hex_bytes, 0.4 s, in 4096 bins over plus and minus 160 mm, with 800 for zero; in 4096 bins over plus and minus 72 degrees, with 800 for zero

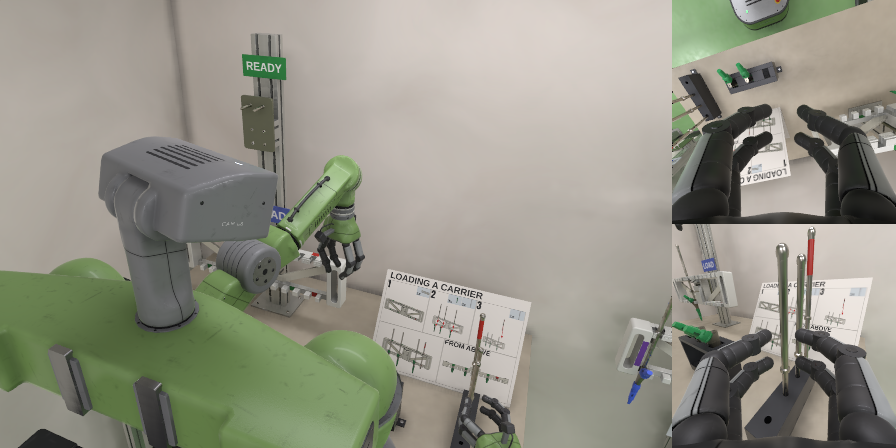R 346 878 781, -15 0 99, 99 0 15, 25, tips 18 -21 146, 18 20 146, -18 21 146, -18 -21 146. L 23 643 1004, 0 100 0, -76 0 64, 27, tips 18 22 147, 18 -21 147, -18 -21 147, -18 21 147. Base. Camera 1056, 1 46 89, 100 -2 0

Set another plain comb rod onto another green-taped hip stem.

7DD800878800800800DC68008118098007FA8118007E980D80081D80D800800800800800800C97800800800800800800800800800800800800800800800
